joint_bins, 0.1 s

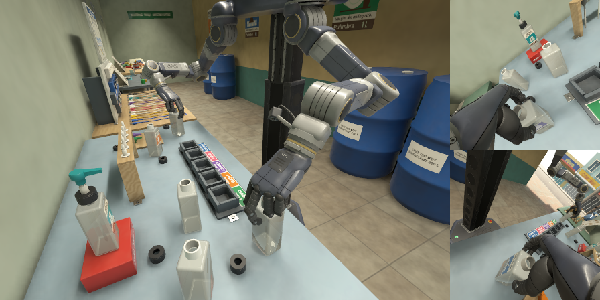R joints 82 53 -84 94 90 -99 -90, 346 -284 908, -1 0 -100, -23 97 1, 59, tips 15 10 125, 24 85 126, 6 83 125, -10 40 66, -21 39 60. L joints 83 54 -76 81 63 -60 -18, 499 451 904, -1 1 -100, -99 13 1, 42, tips 15 -19 125, 24 -76 126, 6 -76 125, -10 -40 66, -21 -39 60. Torso joints 631. Base. Camera 759 663 1222, -53 -71 -46, -79 62 -5

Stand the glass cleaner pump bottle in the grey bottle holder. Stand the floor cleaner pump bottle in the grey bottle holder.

128 128 128 128 128 128 128 141 128 129 128 128 127 128 128 126 128 128 128 128 128 128 128 128 128 128 128 128 128 128 71 128 131 128 128 129 128 128 125 128 128 128 128 128 128 128 128 128 128 128
